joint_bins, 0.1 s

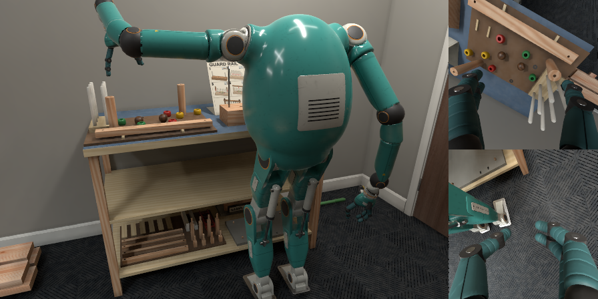R joints -33 17 -14 52 136 -15 -15, -96 -324 414, 31 13 -94, -24 -95 -21, 39, tips 0 -29 145, 12 28 147, -12 28 147. L joints 3 91 30 79 98 -110 -73, 324 603 1092, 12 -18 -98, -39 90 -22, 126, tips 0 75 145, 12 -74 147, -12 -74 147. Torso joints 484. Base. Camera -1063 612 1237, 89 -28 -37, -31 -95 -1

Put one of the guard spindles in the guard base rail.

128 128 128 129 128 128 128 80 128 128 128 128 128 128 128 128 128 140 127 118 120 124 128 127 255 128 128 128 128 128 128 128 128 128 127 128 128 128
